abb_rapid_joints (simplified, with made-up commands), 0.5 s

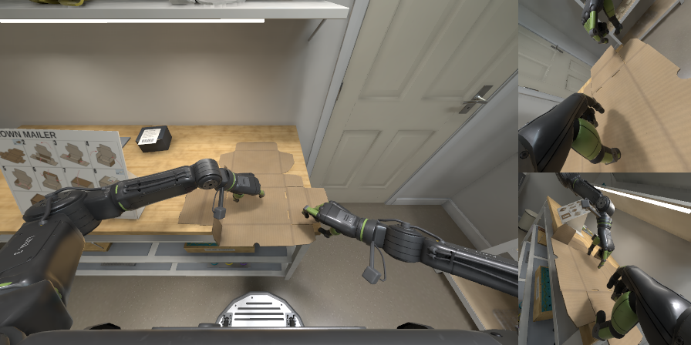R joints 20 80 -60 132 8 -7 47, 346 -167 911, 31 34 -89, 54 70 46, 29, tips 16 17 107, 16 77 108, 6 44 74, -10 40 66, -22 39 59. L joints 62 38 -80 109 61 -50 -13, 453 35 894, 25 4 -97, -18 98 -1, 49, tips 15 -3 124, 15 -91 125, 6 -44 74, -10 -41 66, -22 -39 60. Torso joints 455. Base. Head 0 48. Camera 101 -1 1423, 67 0 -74, 0 -100 0
T_ROB_R: MoveAbsJ [20.3,80.5,-59.9,132.5,8.1,-6.6,46.7], v10, fine, tool0;
T_ROB_R: g_MoveTo 28.5;
T_ROB_R: Set_thumb [15.7,16.7,107.1];
T_ROB_R: Set_index [16.0,76.8,107.8];
T_ROB_R: Set_middle [6.1,43.6,74.2];
T_ROB_R: Set_ring [-9.7,40.5,65.6];
T_ROB_R: Set_little [-21.6,39.4,59.4];
T_ROB_L: MoveAbsJ [62.2,38.1,-79.7,108.6,60.7,-50.3,-13.4], v10, fine, tool0;
T_ROB_L: g_MoveTo 49.5;
T_ROB_L: Set_thumb [15.1,-2.7,124.3];
T_ROB_L: Set_index [14.8,-90.7,125.1];
T_ROB_L: Set_middle [6.1,-43.7,74.3];
T_ROB_L: Set_ring [-9.7,-40.5,66.2];
T_ROB_L: Set_little [-21.5,-39.3,59.9];
Set_torso [455.5];
Set_base [0.0,0.0,0.0];
Set_head [-0.1,47.9];

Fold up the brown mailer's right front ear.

T_ROB_R: MoveAbsJ [-20.7,76.7,-24.6,131.4,-7.9,2.7,54.0], v400, fine, tool0;
T_ROB_R: g_MoveTo 28.2;
T_ROB_R: Set_thumb [15.4,16.7,107.3];
T_ROB_R: Set_index [15.8,76.9,107.8];
T_ROB_R: Set_middle [6.1,43.6,74.3];
T_ROB_R: Set_ring [-9.7,40.5,65.7];
T_ROB_R: Set_little [-21.4,38.6,59.4];
T_ROB_L: MoveAbsJ [60.3,37.6,-80.4,107.9,58.0,-48.8,-13.2], v40, fine, tool0;
T_ROB_L: g_MoveTo 49.4;
T_ROB_L: Set_thumb [15.1,-2.5,124.3];
T_ROB_L: Set_index [14.7,-90.6,125.1];
T_ROB_L: Set_middle [6.1,-43.7,75.0];
T_ROB_L: Set_ring [-9.7,-40.6,66.2];
T_ROB_L: Set_little [-21.4,-39.3,60.0];
Set_base [0.0,-0.1,0.0];
